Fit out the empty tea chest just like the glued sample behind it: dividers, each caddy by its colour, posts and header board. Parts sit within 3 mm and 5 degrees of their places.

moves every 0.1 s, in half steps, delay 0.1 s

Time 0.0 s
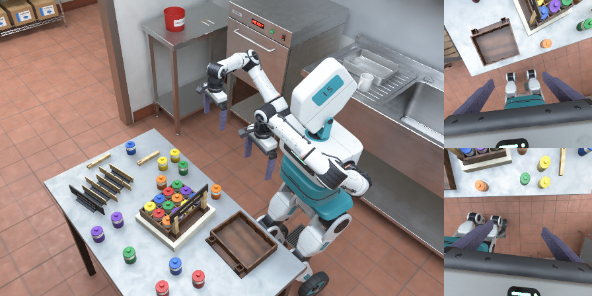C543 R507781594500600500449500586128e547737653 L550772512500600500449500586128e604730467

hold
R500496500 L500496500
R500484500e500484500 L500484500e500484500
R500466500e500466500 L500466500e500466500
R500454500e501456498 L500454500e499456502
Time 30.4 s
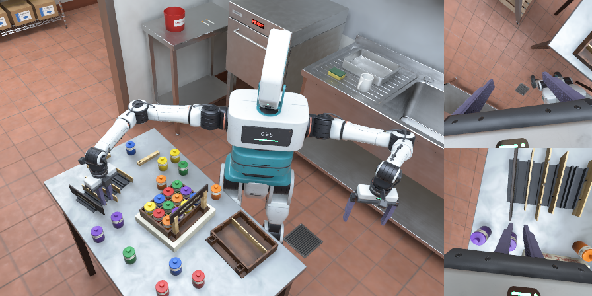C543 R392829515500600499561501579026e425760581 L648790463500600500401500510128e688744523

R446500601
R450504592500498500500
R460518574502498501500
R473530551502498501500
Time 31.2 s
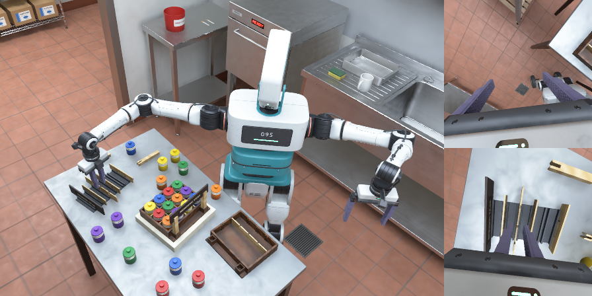C543 R378836541500600500559500581026e429763597 L648790463500600500401500510128e688744523

hold
hold
R501508498
R502518497
R501524496
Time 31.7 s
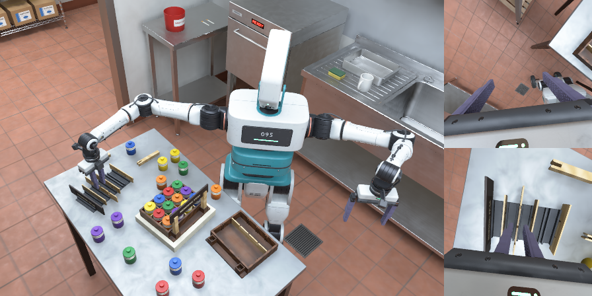C543 R378837541500600500559500581026e428763596 L648790463500600500401500510128e688744523

R498526499e499508494
R500524500
R500518500498500499474
R500510500
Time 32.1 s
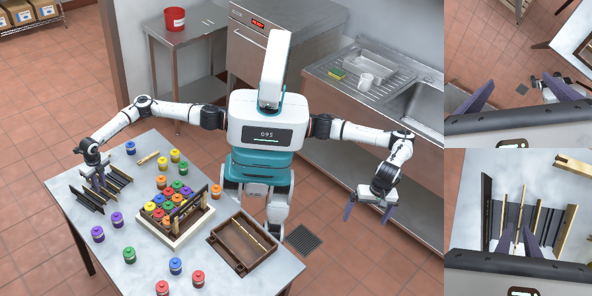C543 R378842541500600500559500581026e428764595 L648790463500600500401500510128e688744523

R500504500
hold
hold
hold
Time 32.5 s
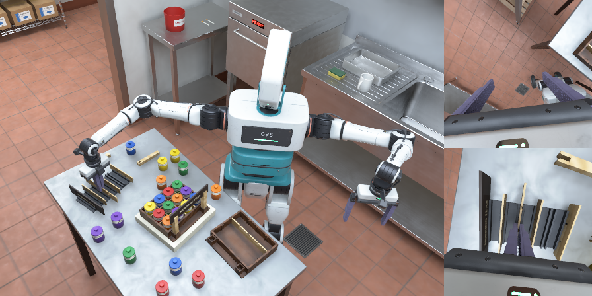C543 R378844541500600500559500581004e428764595 L648790463500600500401500510128e688744523

hold
hold
R500484500
R500464500
R500440500
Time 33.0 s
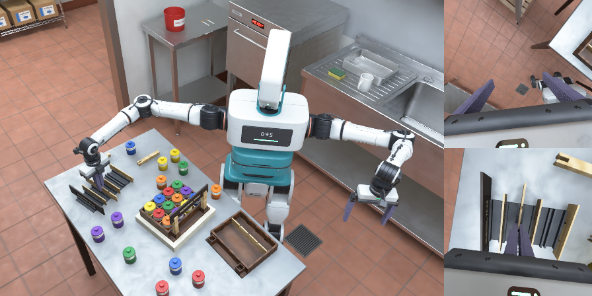C543 R378841541500600500559500581003e428764595 L648790463500600500401500510128e688744523

R501420498
R511400488
R524392475503500499500e493494481
R544406453504502498500e491498467
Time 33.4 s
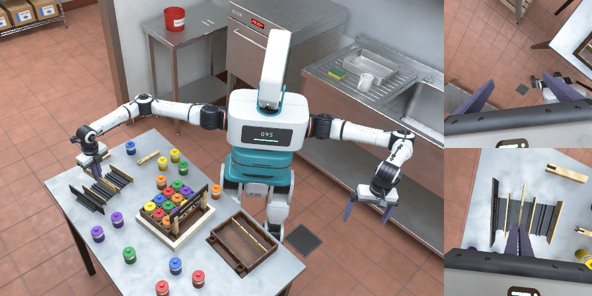C543 R379823539500600499559500581003e428763596 L648790463500600500401500510128e688744523

R563426432505504496500
R578448417507504497500
R584466412505504496500
R586476408503504495500
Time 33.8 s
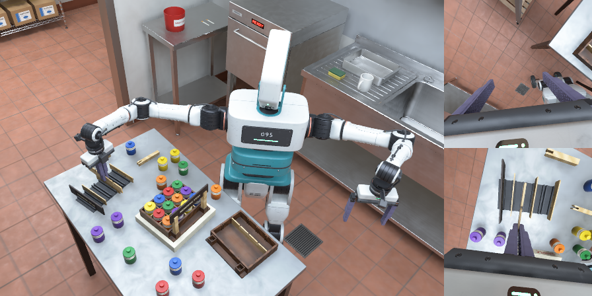C543 R394808524502600503561497579003e426761588 L648790463500600500401500510128e688744523

R586478408504504493500
R588476410506506494500
R589476411505506496500
R591476415503504495500
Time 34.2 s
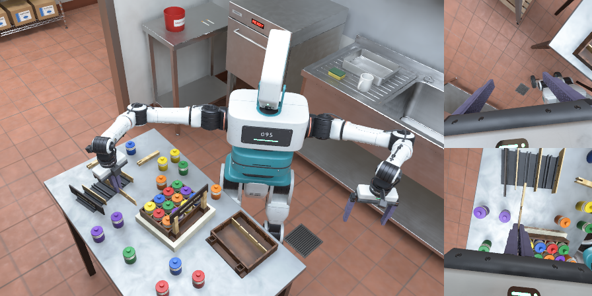C543 R413803504505600507564491577003e425757572 L648790463500600500401500510128e688744523

R597474421503504495500e513476424
R601474428503506495500
R605474434503506495500
R608474440504504493500
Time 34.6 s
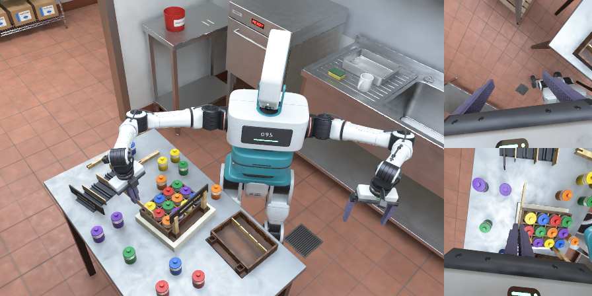C543 R434797487508599510566487574003e427752555 L648790463500600500401500510128e688744523

R612474445504504493500
R618474454503506495500e532472435
R619474462503506495500e534466443
R621474471503504495500e536470447
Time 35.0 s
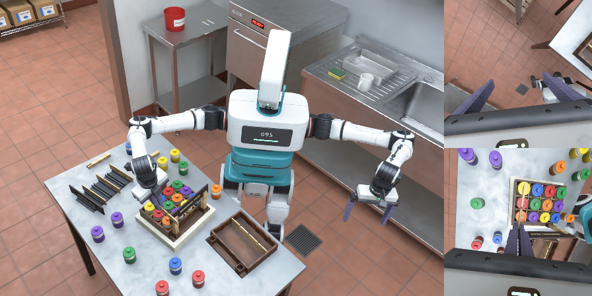C543 R459792476512598514568482571003e434748539 L648790463500600500401500510128e688744523

R624476477503504495500e539478446
R625476483503506495500e541480450
R626474489504506493500
R625476493504504493500
